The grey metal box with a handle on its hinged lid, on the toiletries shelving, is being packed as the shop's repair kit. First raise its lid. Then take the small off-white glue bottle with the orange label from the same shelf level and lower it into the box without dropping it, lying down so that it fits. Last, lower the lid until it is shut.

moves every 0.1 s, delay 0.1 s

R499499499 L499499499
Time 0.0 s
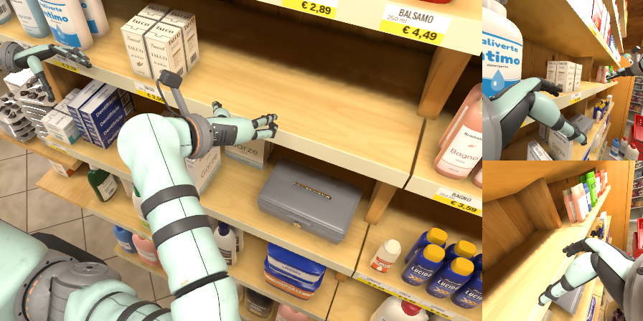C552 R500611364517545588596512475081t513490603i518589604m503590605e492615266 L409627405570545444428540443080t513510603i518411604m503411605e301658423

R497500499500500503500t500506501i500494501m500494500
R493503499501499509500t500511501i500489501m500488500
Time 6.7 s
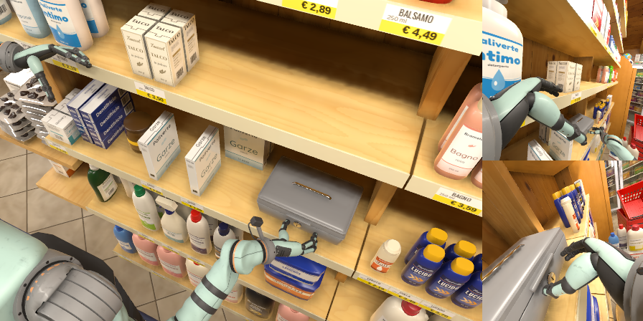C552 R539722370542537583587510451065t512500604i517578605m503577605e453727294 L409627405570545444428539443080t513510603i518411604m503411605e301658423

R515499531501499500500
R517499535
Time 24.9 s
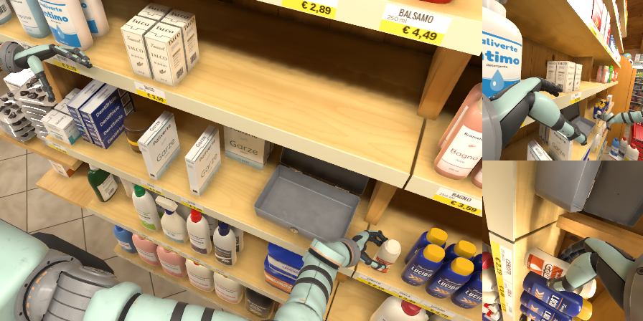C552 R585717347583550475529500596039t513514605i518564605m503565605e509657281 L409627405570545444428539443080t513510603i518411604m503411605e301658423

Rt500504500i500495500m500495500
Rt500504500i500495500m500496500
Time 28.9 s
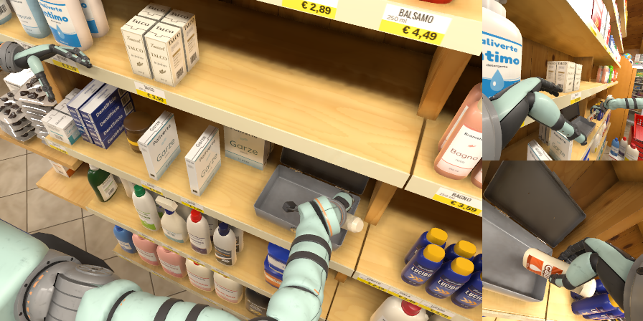C552 R555699368509598516571482568023t513520604i518556605m504556605e507641278 L409627405570545444428539443080t513510603i518411604m503411605e301658423

R483509526511505513500
R483510526511505513500
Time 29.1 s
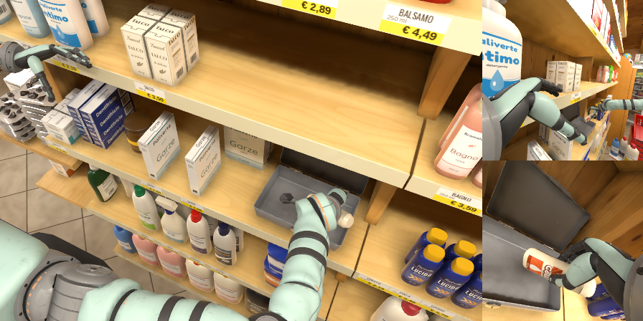C552 R552701373502597522574484565023t513520604i518556605m504556605e507643280 L409627405570545444428539443080t513510603i518411604m503411605e301658423

R483511526511506513500
R484512525511506513500
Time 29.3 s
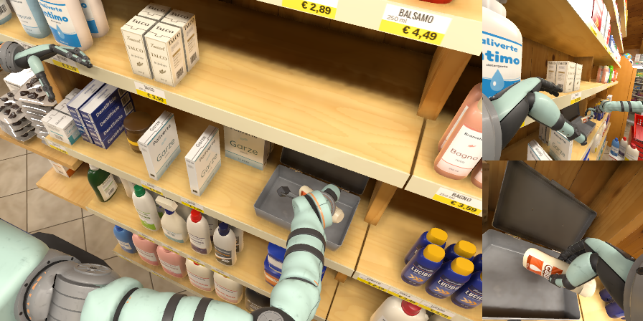C552 R548704379493595530579487560023t513520604i518556605m504556605e509646282 L409627405570545444428539443080t513510603i518411604m503411605e301658423

R485514523510505512500
R489519516508504508500
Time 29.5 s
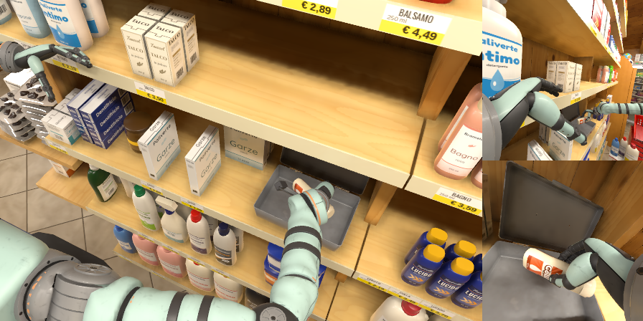C552 R545707385485591539582490556023t513520604i518556605m504556605e510651285 L409627405570545444428539443080t513510603i518411604m503411605e301658423

R494525508505502505500
R497527502503501503500
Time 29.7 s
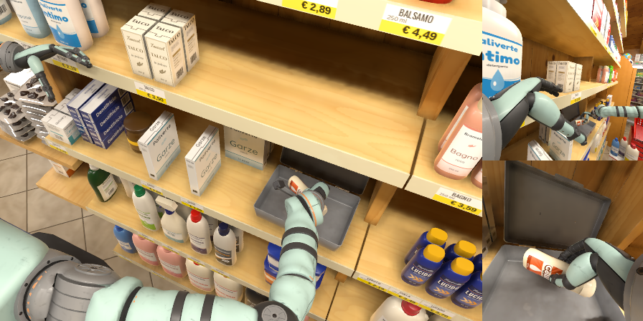C552 R543714389480587544585492553023t513520604i518556605m504556605e510658288 L409627405570545444428539443080t513510603i518411604m503411605e301658423

R498525499502501501500t504521494i499485495
R499519499
